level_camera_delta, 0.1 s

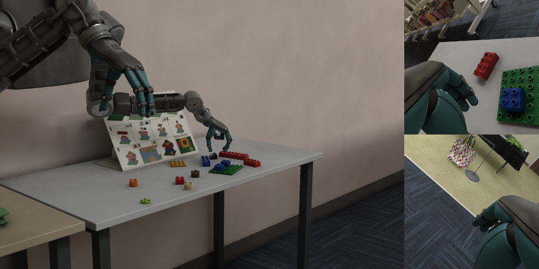R -153 171 1103, 0 100 0, 86 0 -52, 96, tips 15 -12 123, 21 106 124, 4 106 125, -13 107 122. L 62 500 2155, -4 99 15, -97 0 -24, 43, tips 15 -18 124, 24 -76 125, 6 -76 125, -10 -40 66. Base. Camera 1308, 0 20 98, 100 0 0

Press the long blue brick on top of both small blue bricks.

R500500500 L469502512489511497501t500500500i500500500m500500500r500500500
